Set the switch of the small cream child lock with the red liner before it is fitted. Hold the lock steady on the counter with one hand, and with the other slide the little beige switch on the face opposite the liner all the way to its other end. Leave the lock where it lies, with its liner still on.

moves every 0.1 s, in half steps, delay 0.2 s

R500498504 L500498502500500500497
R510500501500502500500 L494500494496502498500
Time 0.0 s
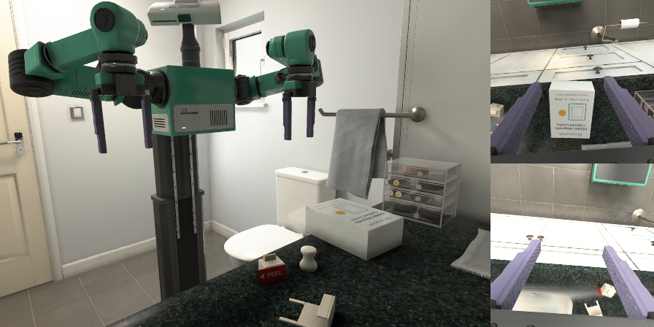C511 R440521401500600500576500565080e375479434 L536523453500600500576500565080e556475525

R525502494498504500496e537578459 L485504481488504493489
R543508487498506498500e556582454 L475508464485506491500
R560508481498508500500e566550453 L466510451483506491500
R570510479498508500497e569526457 L462512445481506490492
R582510476498508500500e575516460 L457516438477508488500
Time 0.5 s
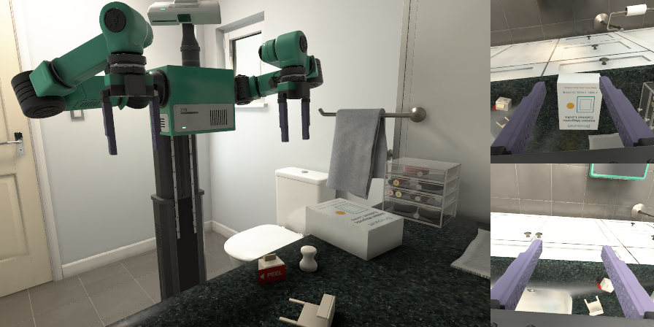C511 R445522400501600500578500563076e382491427 L533524449504600494578501563069e555475523

R590514475498508498500e581512464 L451520432475510486492
R594518473496510498500e579500470 L449524428473510486500
R594524473496510498495e576488476 L452528426473510486493
R593526471496510498500e574482482 L454532426473510486500
R593530471496510496497e571480487 L453538428473510486492
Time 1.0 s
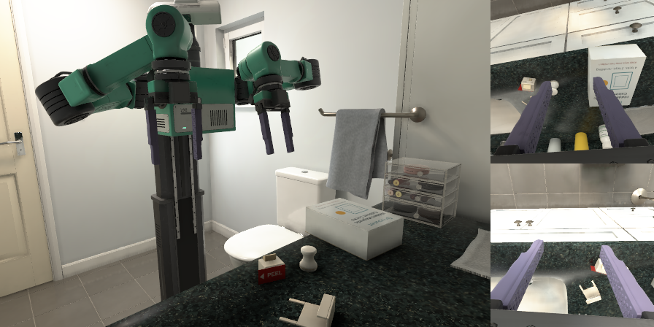C511 R470527392500600499583500555068e403495417 L520530429515594471583503555046e551476511

R591534471496512496500e579486492 L457544433473510486500
R588540473496512496500e584500498 L461548435473510486496
R584548474496510498500e582512508 L467554439471510486500
R578558476496510498500e583512512 L470562444471510486500
R570570479496510496500 L476570450473510486500
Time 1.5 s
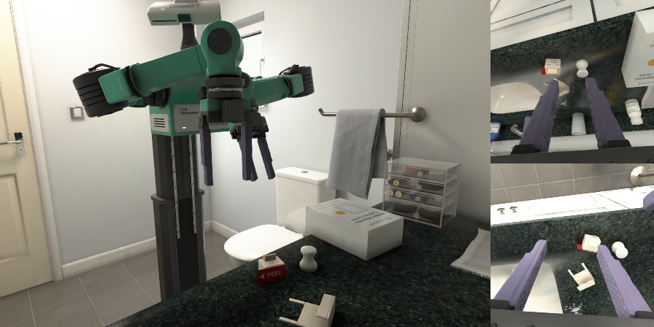C511 R495536384501600497588501547065e425492414 L509542409524582449588503547034e542483498

R560578483496510496500 L483574457473510486500
R543580487496510496500 L490570467473510486500
R527574494496510496500 L496562478473510486500
R510556499498510496500 L499546488479508488500e486542501
R502536500498506498500 L502528494485506493500e492524501
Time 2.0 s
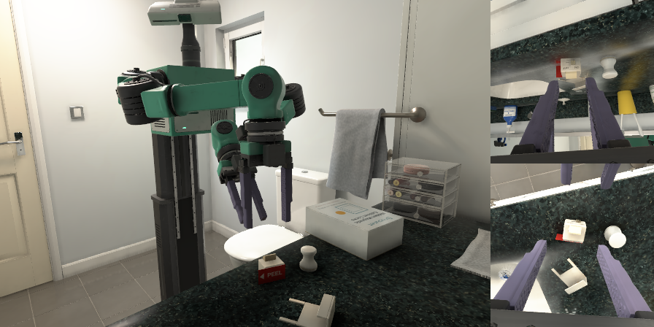C511 R511555378501600494592501539065e444496419 L504560397528564429592501538034e534497492

R498518502 L502512498
hold
hold
hold
hold
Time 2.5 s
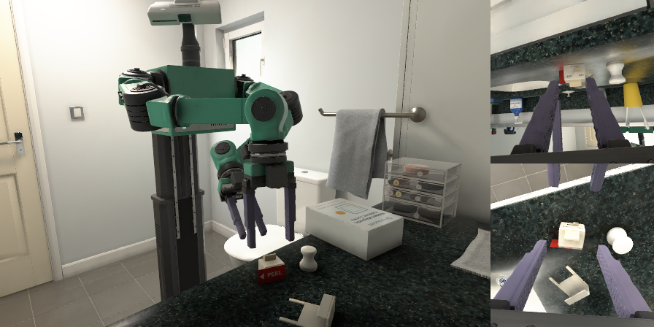C511 R511562378502600493594500535065e446500421 L504566395529556422594500535034e532503492

hold
R498496506500502500500 L500496506
hold
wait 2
R500508502500500500497 L502504494
R500522500500498500493 L505510486
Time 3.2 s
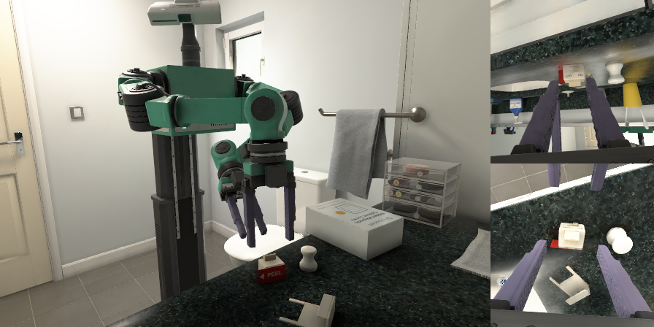C511 R511562378502600493594500535065e445500421 L504566395529556422594500535034e532503492

R500538498 L508516477
R500546498 L510520469
R498544498 L510520471
R498534500 L510516477
R498522502 L507510485
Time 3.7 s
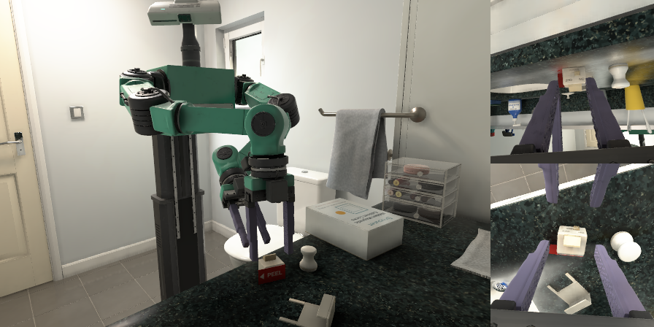C511 R511570377502600494594500535058e448503423 L506569390529556423594500535034e529506491

R500514504 L503506492
L502502498
hold
hold
R498496504500500500472
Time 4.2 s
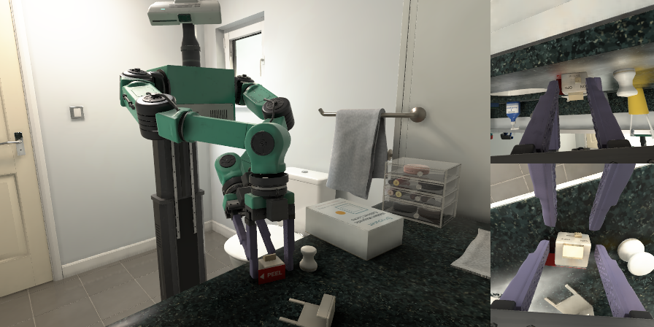C511 R511576377502600494594500535058e450505424 L507573386529556423594500535034e525508490

hold
hold
R500498504
hold
hold
R498500504 L502504494
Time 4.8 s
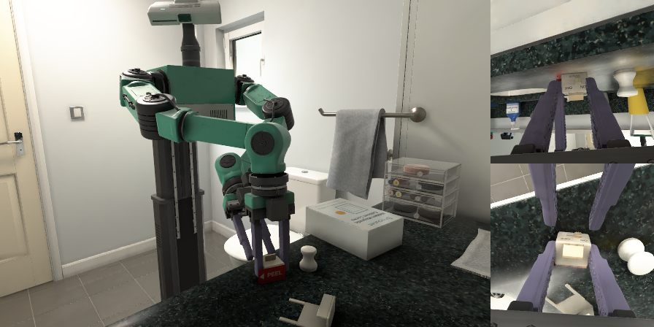C511 R511576376502600494594500535039e450505425 L507573385529556422594500535034e525508490

R498502504 L505510486498498498500
L503510486
L503506490500500500500e486516501
L500504494
L498502498
